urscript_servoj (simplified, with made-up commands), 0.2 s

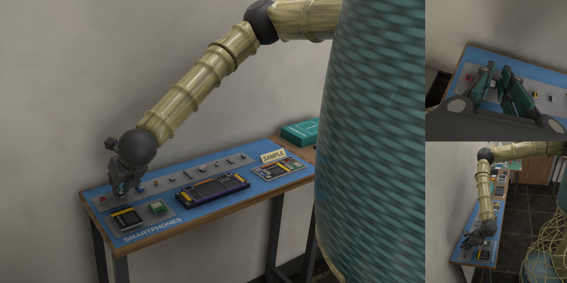R joints 80 21 64 104 34 80 120, 742 -4 43, 61 -21 -77, -32 -95 0, 17. Torso joints 814. Camera -2 550 636, 55 -70 -46, -78 -62 2
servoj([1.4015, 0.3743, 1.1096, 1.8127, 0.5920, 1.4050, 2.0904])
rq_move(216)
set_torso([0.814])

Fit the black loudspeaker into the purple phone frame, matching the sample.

servoj([1.4030, 0.3749, 1.1102, 1.8153, 0.5930, 1.4066, 2.0906])
rq_move(226)
